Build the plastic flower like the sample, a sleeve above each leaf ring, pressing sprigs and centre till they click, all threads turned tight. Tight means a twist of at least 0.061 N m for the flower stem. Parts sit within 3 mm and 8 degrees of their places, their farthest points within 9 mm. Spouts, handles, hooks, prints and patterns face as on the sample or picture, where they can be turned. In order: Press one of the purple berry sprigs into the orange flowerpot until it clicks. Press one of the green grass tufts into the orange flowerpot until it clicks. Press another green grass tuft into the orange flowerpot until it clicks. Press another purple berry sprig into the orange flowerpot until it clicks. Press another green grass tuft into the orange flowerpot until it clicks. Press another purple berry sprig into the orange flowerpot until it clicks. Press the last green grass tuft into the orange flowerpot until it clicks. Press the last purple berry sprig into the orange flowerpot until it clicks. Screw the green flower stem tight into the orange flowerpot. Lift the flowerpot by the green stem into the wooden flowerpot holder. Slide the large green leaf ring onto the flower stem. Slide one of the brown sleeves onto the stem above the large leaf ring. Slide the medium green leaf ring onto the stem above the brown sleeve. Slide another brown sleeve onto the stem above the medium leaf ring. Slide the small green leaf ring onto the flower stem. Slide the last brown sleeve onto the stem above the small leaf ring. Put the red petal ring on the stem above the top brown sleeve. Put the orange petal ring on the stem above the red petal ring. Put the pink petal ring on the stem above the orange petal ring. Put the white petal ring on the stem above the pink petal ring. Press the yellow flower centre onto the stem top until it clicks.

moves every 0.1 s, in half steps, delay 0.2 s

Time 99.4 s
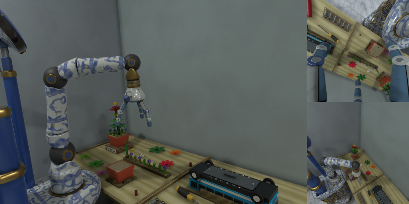C511 R478565484500600500429500570142t500418647i571541647m429541647e397513481

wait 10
R500496500
R500488500e500488500
R500476500e500474500
R500464500e500462500
R500454500e500458500
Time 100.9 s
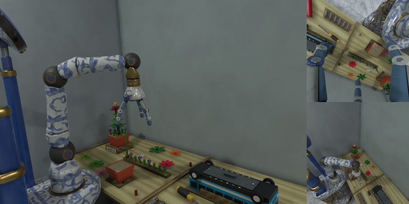C511 R478562484500600500429500570142t500418647i571541647m429541647e397510481

R500444500e502456502
R500450500e500458502
R500458500e500458500
R500460500e500458500
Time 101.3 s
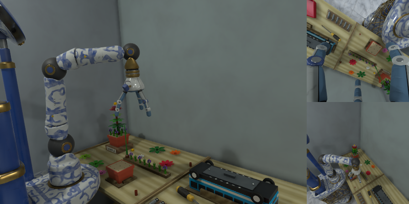C511 R478550484500600500429500570142t500418647i571541647m429541647e398501481

R500458500e500458500
R500458500e500458500
R500456500e500458500
R500458500e500458500
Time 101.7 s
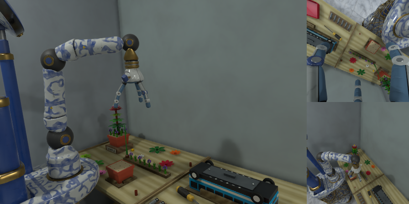C511 R478541484500600500429500570142t500418647i571541647m429541647e398492481

R500460500e500458500
R500460500e500458500
R500458500e500458500
R500458500e500458500
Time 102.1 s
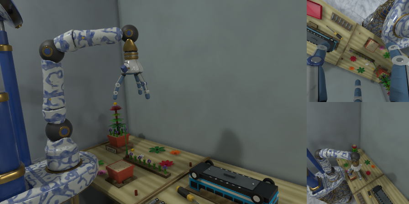C511 R478533484500600500429500570142t500418647i571541647m429541647e397483481

R500458500e500458500
R500458500e500458500
R500462500e500458500
R500470500e500458498
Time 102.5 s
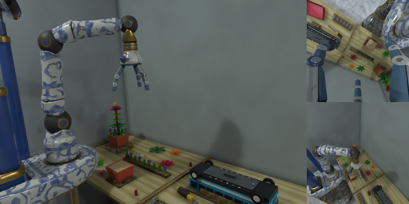C511 R477524484500600500429500570142t500418647i571541647m429541647e397474481

R500480500e500468498
hold
hold
hold
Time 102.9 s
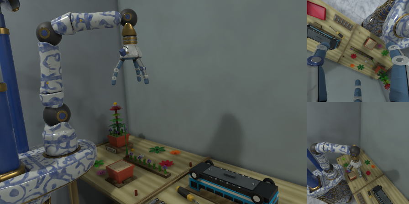C511 R478520484500600500429500570142t500418647i571541647m429541647e397468481

hold
hold
B497498500
B489493500
B479487500
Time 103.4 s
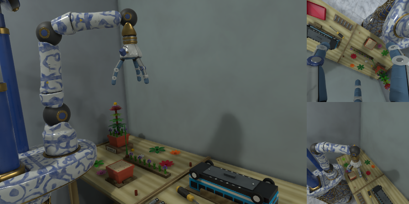C511 R478520484500600500429500570142t500418647i571541647m429541647e397468481

B470481499
B465477499
B463476500
B464477500
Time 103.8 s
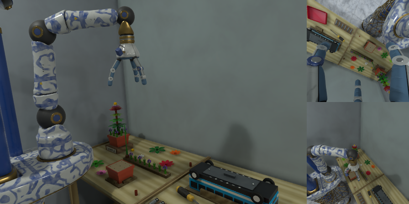C511 R474520470500600500429500570142t500418647i571541647m429541647e394468467

B468480499
R500500502 B475484499
B484490500
hold
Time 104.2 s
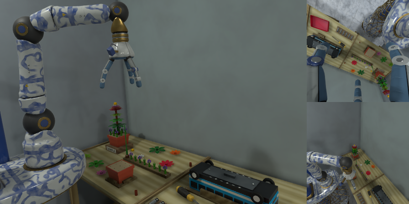C511 R471520453500600500429500571142t500418647i571541647m429541647e391468452

hold
hold
hold
hold
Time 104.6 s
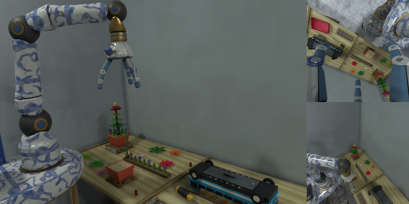C511 R471520453500600500429500570142t500418647i571541647m429541647e390468450

hold
R500500502
R503500504t500506500i495497500m505497500
R506504511500502500500t500512500i490494500m510494500
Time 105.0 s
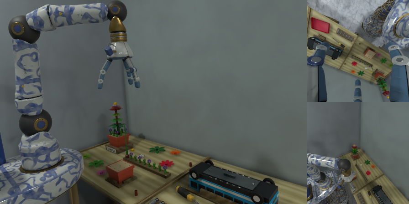C511 R471520453500600500429500570142t500418647i571541647m429541647e390468450

R513522524500504500500t500511500i490494500m510494500
R521542535500506500500t500509499i491495499m509495499
R524562542500506500500t500506500i491495500m509495500
R529574547500508500500t500505500i490495500m510495500
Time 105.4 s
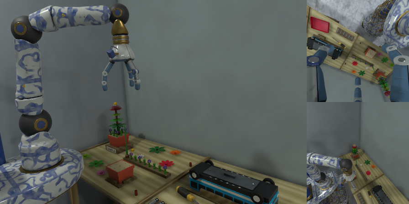C511 R473525457499600500431500572122t500431647i559534647m441534647e393468452

R530582553500508500500t500506500i490494500m510494500
R531586555500508498500t500507500i490494500m510494500
R530586553502508498500t500508500i490494500m510494500
R530584551502508498500t500508500i490494499m510494499
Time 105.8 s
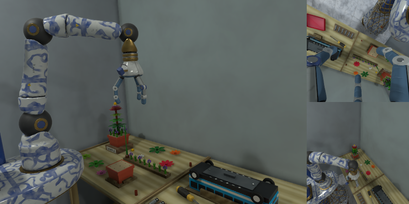C511 R479542468499600499435500576099t500439647i548528647m452528647e400469461

R530586551500508498500t500508500i490494495m510494495
R530588553500508498500t500508500i490494491m510494491
R530588551502510498500t500509500i489494487m511494487
R530588551502508500500t500510497i490494490m510494490
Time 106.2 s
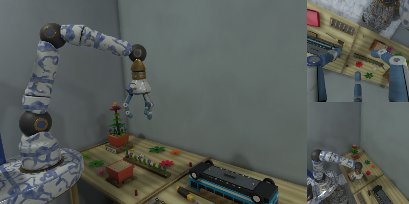C511 R486560479499600499440500580072t500448647i535520642m465520642e409473471

R530586551502508500500t500512492i490494494m510494494e547538556
R532588551500508498500t500511489i492496499m508496499
R530590551500508498500t500512489i496498500m504498500
R530588549502508498500t500510493i497499500m503499500
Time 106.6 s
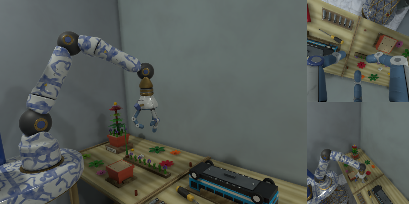C511 R493582492499600499445500584042t500464638i522513633m478513633e420482483

R530588549502508498500t500508497
R530588549502508498500t500506499i499499500
R530590551502508498500t500498502i497498499m503498499
R530590549502506498500t500502499i488493493m512493493e541566543
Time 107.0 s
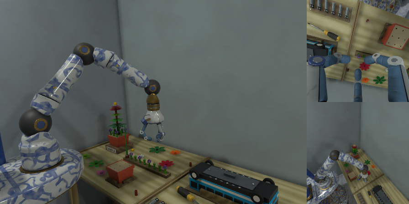C511 R498599501499600499450500587033t500474633i520512633m480512633e431493492

R527590548502506498500t500503499i501500500m499500500
R527590548500508498500t500504499
R526584542
R521574537502504498500i503502501
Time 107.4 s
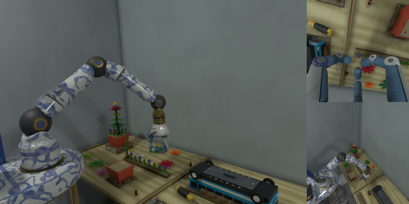C511 R504618511499600499455500589027t500476632i517510631m483510631e439508501

R515556528502504498500
R509540515502504500500
R505522505
R502510502
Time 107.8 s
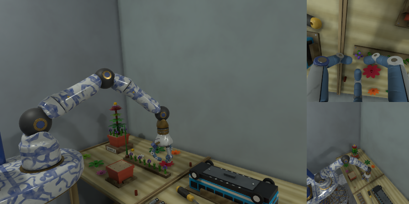C511 R507631517499600499457500590031t500477633i520512632m480512632e444520504

hold
hold
hold
hold
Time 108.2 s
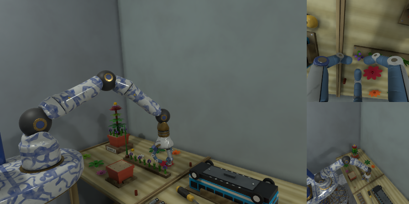C511 R507632517499600500458500591031t500477633i520512632m479512632e445520504

hold
hold
hold
hold
R498500500
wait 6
R498512502
R496528503
R498538502
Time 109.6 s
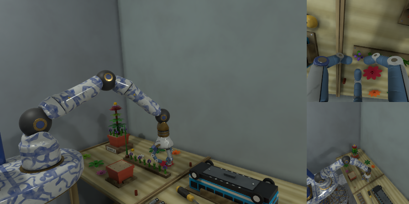C511 R507633518500600500458500591031t500477633i520512632m479512632e445521504

R500542500t500504500i498499500m502499500
R500540500t500506500i496498500m504498500e505528507
R500534500
R500524500502498498500t500504500i496498500m504498500
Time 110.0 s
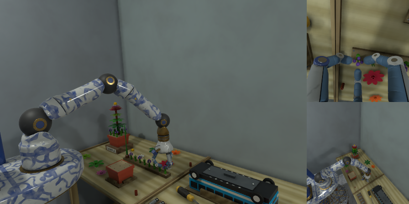C511 R507641518499600500458500591029t500479633i520511632m480511633e447527505

R500516498t500503500i496497500m504497500
R500506500500500500500t500503500i496497500m504497500
Rt500504500i496497500m504497500
Rt500504500i496498500m504498500
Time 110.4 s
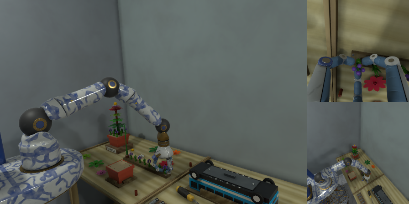C511 R507646518500600500457500590018t500484633i515509632m485509633e448529505

Rt500504500i496498500m504498500
Rt500505500i496498500m505498500
Rt500500499i499500500m502499500
Rt500501498i497498498m503498498
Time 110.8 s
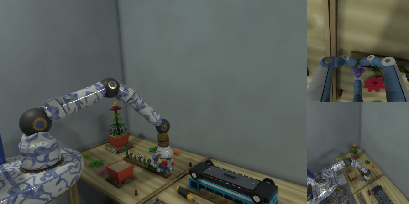C511 R507646518500600500457500590009t500488633i511506633m489506633e448529505

Rt500503496i494497495m505497495
R500498500t500503498i495497496m504498496
R500490500
R500476500
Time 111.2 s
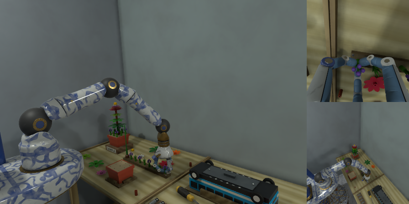C511 R507646518500600500457500590007t500489632i510506632m490505632e448529505

R496454499
R492434500
R478418504
R461414507t500503498m504498497e452428503
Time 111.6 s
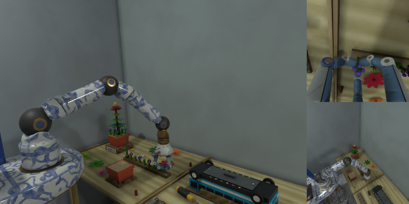C511 R506637518500600500457500590007t500489632i510506632m490506632e445522504

R439422511i495497497m505497497e440426507
R421434515t500504498i494497496e432428507
R408452517
R398470519
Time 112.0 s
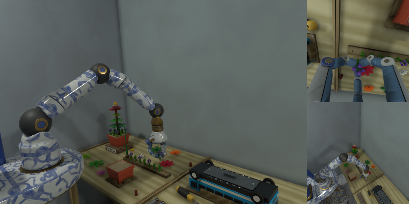C511 R494620520500600501457500590007t500489632i510506632m490505632e433506505

R394486520m506497496
R392498520
R394510520500502502500
R398518519
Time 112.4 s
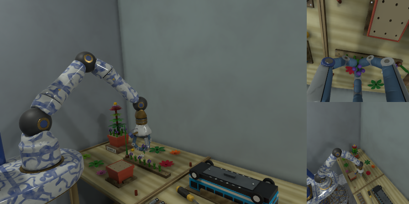C511 R475616523500600500457500590006t500489632i510506632m490505632e419495505

R410524517e454492515
R423526514e463498517
R447526510e482504514
R471524506
